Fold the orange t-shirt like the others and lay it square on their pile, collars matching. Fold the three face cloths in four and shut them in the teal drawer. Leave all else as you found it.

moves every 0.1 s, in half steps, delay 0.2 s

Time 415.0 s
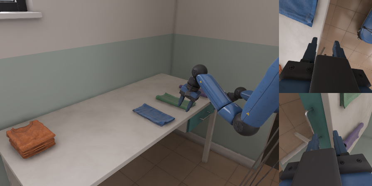C524 R635668578454567558450426546039e697613474 L563633501480596518575527439043e609610426

hold
R500500500
R500510500e500510498 L500508500e500510498
R500526500e500526498 L500526500e500526498
R500540500e500538498 L500540500e500538498
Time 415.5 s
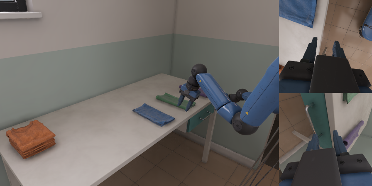C524 R637669579454566559450426545039e697613473 L563633501479596518572527436043e609610427

R500548500e500540500 L500548500e502542496
R500546500e500540500 L500548500e502542496
R500540500e500540500 L500542500e500540498
R500538500e500540498 L500538498e500540500
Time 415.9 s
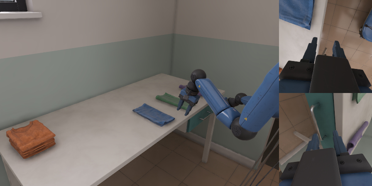C524 R637678579454566559450426545039e697620473 L563641501479596518572527436043e609617426

R500530500e502540498 L500530500e498540502
R500514500e502528496 L500514500e498528504
hold
hold
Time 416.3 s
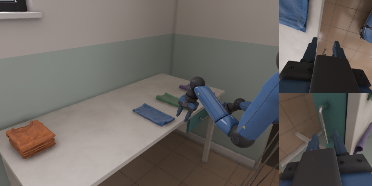C524 R637686579454566559450426545039e697629473 L563650501479596518572527436043e609626426

hold
hold
R496504501502504496497
R489508505503506492495
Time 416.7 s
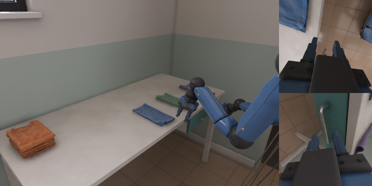C524 R637686579454566559450426545039e697631473 L563650501479596518572527436043e609627427

R485512508501508488500
R483514510502512484495
R483518510502514482500
R483518510504512484500
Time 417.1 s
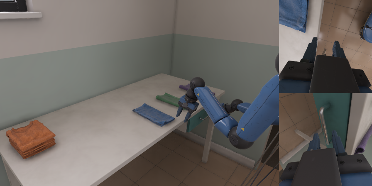C524 R635688580460568562448428546034e697631475 L563650501479596518572527436043e609627427

R484520512504510486500
R486522514503508490500
R488526519501506494500
R491528525501504494500
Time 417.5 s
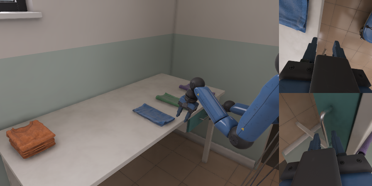C524 R631692582475570566444433549031e694632482 L563650501479596518572527436043e609627427

R495522524
R498516518
hold
R500500502
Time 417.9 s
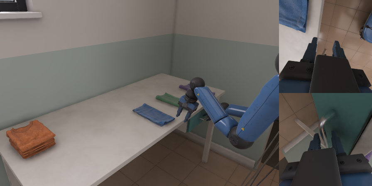C524 R629698587480571568443435550031e689632488 L563650501479596518572527436043e609627427

hold
hold
hold
hold
hold
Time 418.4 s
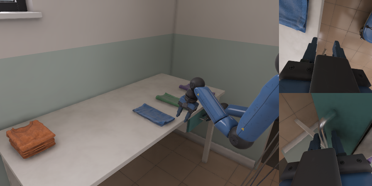C524 R629699588480571568443435550031e688631489 L563650501479596518572527436043e609627427

R502500500
hold
R500502500
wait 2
R500498500500502500469
hold
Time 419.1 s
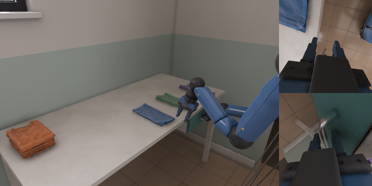C524 R629699589480571568443435550031e688631489 L563650501479596518572527436043e609627427

hold
hold
hold
hold
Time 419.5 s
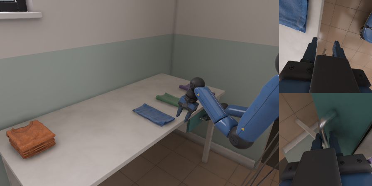C524 R629699589480571568443435551015e688631489 L563650501479596518572527436043e609627427

hold
hold
hold
R502502498
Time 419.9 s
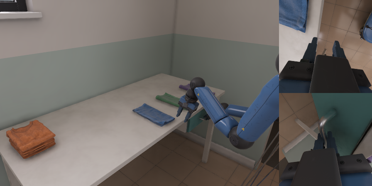C524 R630699588480571568443435551012e688631489 L563650501479596518572527436043e609627427

R507502495
R511502489 L500500500
R518502482
R530502473
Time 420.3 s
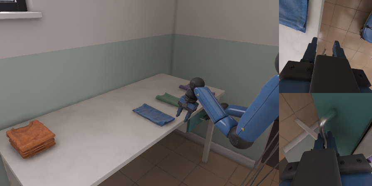C524 R630699588480570568443435551012e688631489 L562651501479596518572527436043e609627427

R536502468
R541502465
R543502463
R545502459
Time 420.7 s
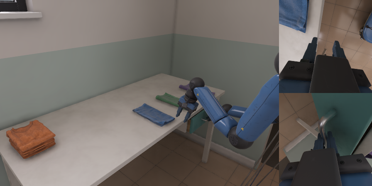C524 R635699584480570568443435550012e692632484 L562651501480596518572527436043e609627427

R550502458
R552502456
R552502456
R550502458
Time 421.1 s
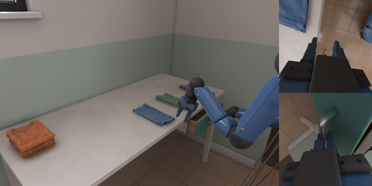C524 R643699576479570568443435550012e698631475 L562651501480596518572527436043e609627427

R550502458
R552502458
R552502458
R540502469
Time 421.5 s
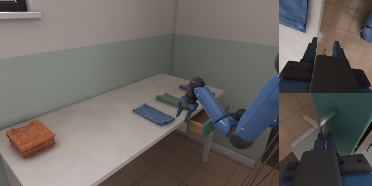C524 R652699568479570568443435550012e704629465 L562651501480596518572527436043e609627427

hold
hold
R508502497
hold
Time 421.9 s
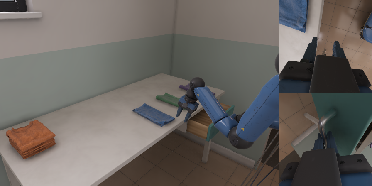C524 R658699563479570568443435550012e706627459 L562651501479596518572527436043e609627427

hold
hold
R507502495 B500498500
R503502490 B500496500
R500502488 B500494500
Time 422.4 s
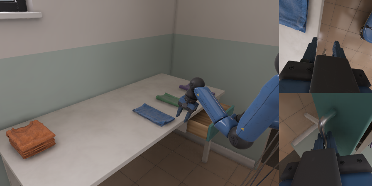C524 R658699563479570568443435550012e706626458 L562651501480596518572527436043e609627427

R498502484 B500492500
R494502481 B500490500
R493502479 B500488500
R491504477 B500487500
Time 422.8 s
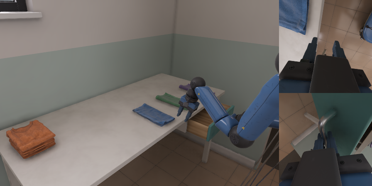C524 R658699563480570568443435551012e710626461 L564651504480596518572527436043e610627428

R489504474 B500486500
R489504474498498498500 B500485500
R489504474 B500485500
R489504474 B500485500
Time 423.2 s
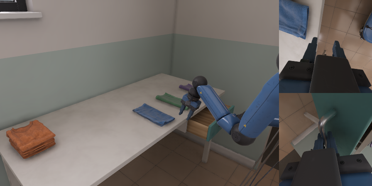C524 R658699563480570569443435550012e717626467 L568651508480596518572527436043e614627433

R489504476 B500486499
R491504479 B500487499
R494504481 B500488500
R496504483 B500490500
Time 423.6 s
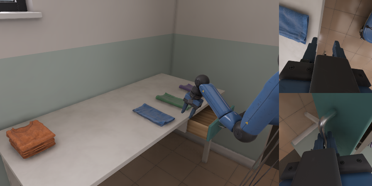C524 R658699563480571568443435551012e726626475 L572651513480596518572527436043e618627438

R498504488 B500492500
R501504490 B500494500
R505504495 B500496500
hold
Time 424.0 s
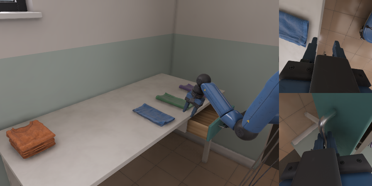C524 R658699563480571568443435551012e731626482 L575651516479596518572527436043e621627441

hold
hold
R502500498500500500500
R507500495
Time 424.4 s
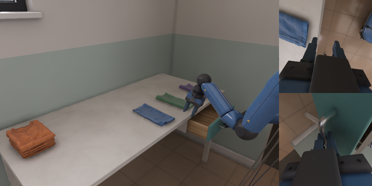C524 R658699563480571568443435551012e732626483 L576651517480596518572527436043e622627442

R511500493
R515500490
R518500486
R518500486
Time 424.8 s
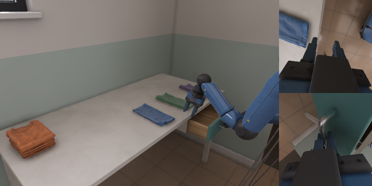C524 R658699562480570568443435550012e732626483 L576651517480596518572527436043e622627442

R518500486
R518500488
R516500488
R516500488
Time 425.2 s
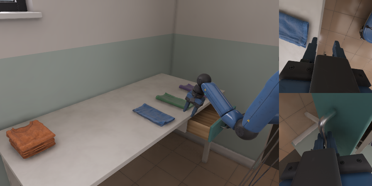C524 R660699561480570568443435550012e734625482 L576651517479596518572527436043e622627442

R518500486
R518500486
R518500486
R516500488
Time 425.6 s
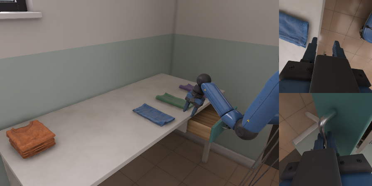C524 R662699559480570568443435550012e736624481 L576651517480596518572527436043e622627442

R516500488
R518500486
R518500486
R518500486
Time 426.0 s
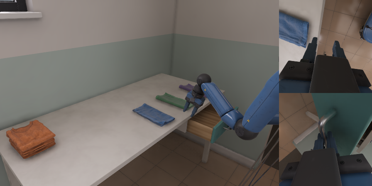C524 R664699557480570568443435550012e738623481 L576651517480596518572527436043e622627442

R518500488
R518500488
R518500488
R518500486
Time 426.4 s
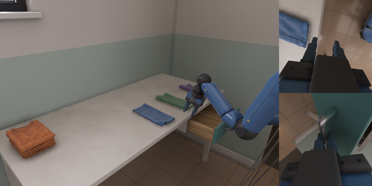C524 R666699556480570568443435550012e740622480 L576651517480596518572527436043e622627442

R518500486
R518500488
R518500488
R518500488
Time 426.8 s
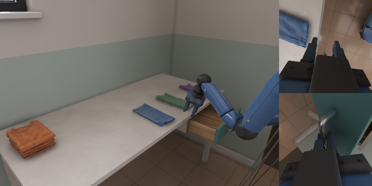C524 R667699554480570568443435550012e742621480 L576651517480596518572527436043e622627442

R518500488
R518500486
R518500486
R518500488
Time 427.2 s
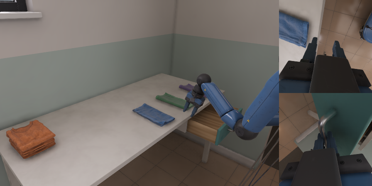C524 R669699552480570568443435550012e744620480 L576651517480596518572527436043e622627442

R518500488
R518500488
R518500488
R518500488
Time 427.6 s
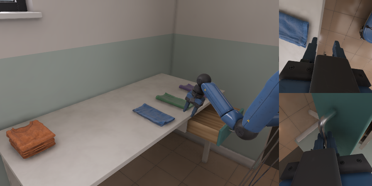C524 R671699551480570568443435550012e746619480 L576651517480596518572527436043e622627442

R518500488
R518500488
R518500488
R518500486
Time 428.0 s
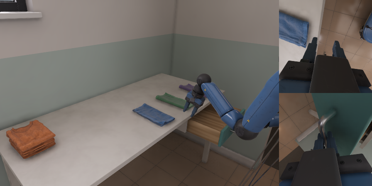C524 R673699549480570568443435550012e749618481 L576651517480596518572527436043e622627442

R518500486
R518500488
R518500488
R518500488
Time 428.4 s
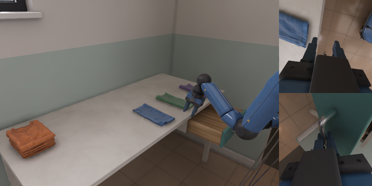C524 R675699547480570568443435550012e751617483 L576651517479596518572527436043e622627442

R518500488
R518500488
R518500488
R518500488
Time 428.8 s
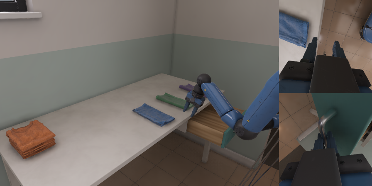C524 R677699546480570568443435550012e754616484 L576651517480596518572527436043e622627442

R518500488
R518500488
R518500488
R518500488
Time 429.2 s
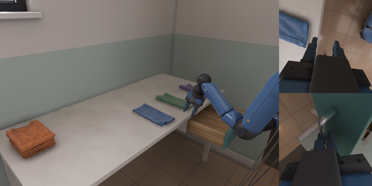C524 R679699544480570568443435550012e756615488 L576651517480596518572527436043e622627442

R518500488
R518500488
R515500490
hold
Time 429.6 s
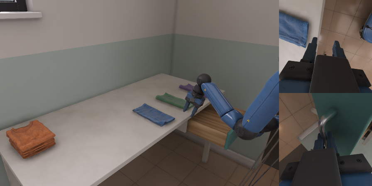C524 R681699542480570568443435550012e759613493 L576651517480596518572527436043e622627442

hold
hold
R500498498500500500500
hold
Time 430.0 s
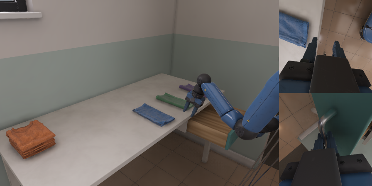C524 R681699541480570568443435550012e760613496 L576651517479596518572527436043e622627442

hold
hold
R500500500
hold
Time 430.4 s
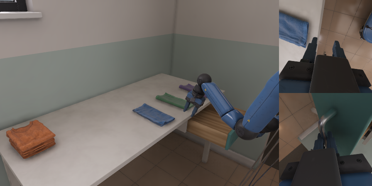C524 R681699541480570568443435550012e759613496 L576651517479596518572527436043e622627442

hold
hold
R500500500500500500520
hold
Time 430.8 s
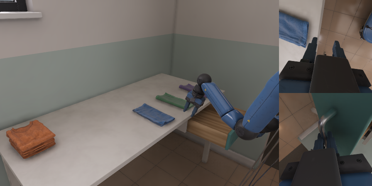C524 R681699541480570568443435550012e759613495 L576651517479596518572527436043e622627442

hold
hold
hold
hold
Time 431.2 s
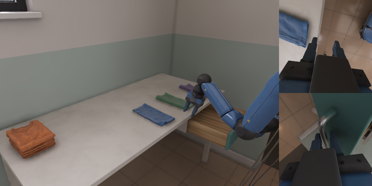C524 R681699541480570568443435550031e759613495 L576651517479596518572527436043e622627442

R500498496
R506490487
R511484479498500500500
R511484477 L500500502
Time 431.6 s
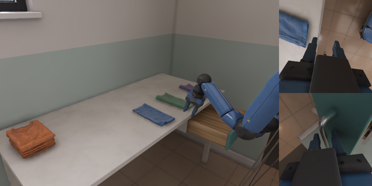C524 R681698541480570568444435550032e760613497 L576651517479596518572527436043e622627442

R508476481496498500500 L498500502
R504458486490494499500 L496500503
R501448488484492498500 L496500503
R499454490486492498500 L498500502500500498500
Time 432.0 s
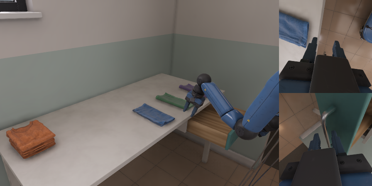C524 R683693536479572566442436551032e760610519 L575651517479596518572527436043e622627442

R497466494490492501500 L498500500
R496472498490492501500 L498500504498500500500
R496474500490492501500 L495502505
R494470499490494501500 L495502505
